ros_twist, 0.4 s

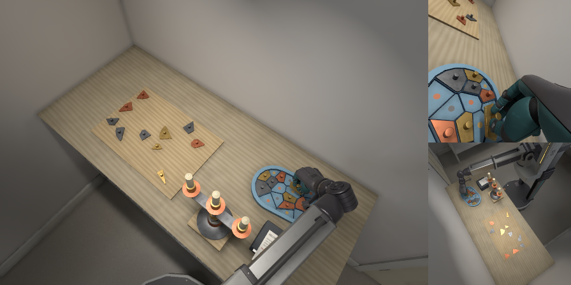R 779 86 80, 0 0 -100, 40 91 0, 6, tips 15 36 122, 24 56 121, 6 58 123, -8 30 72, -18 31 64. Base. Camera 333 53 971, 32 37 -87, 76 -65 1

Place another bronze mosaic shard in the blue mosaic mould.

twist: {linear: {x: -0.001, y: 0.001, z: -0.035}, angular: {x: 0.00, y: 0.00, z: 0.00}}
gripper: {position: 0.000}
thumb: {thumb_x: 0.000, thumb_y: 0.000, thumb_z: 0.000}
index: {index_x: 0.000, index_y: 0.000, index_z: 0.000}
middle: {middle_x: 0.000, middle_y: 0.000, middle_z: 0.000}
ring: {ring_x: 0.000, ring_y: 0.000, ring_z: 0.000}
little: {little_x: 0.000, little_y: 0.000, little_z: 0.000}
cmd_vel: {linear: {x: 0.000, y: 0.000}, angular: {z: 0.000}}
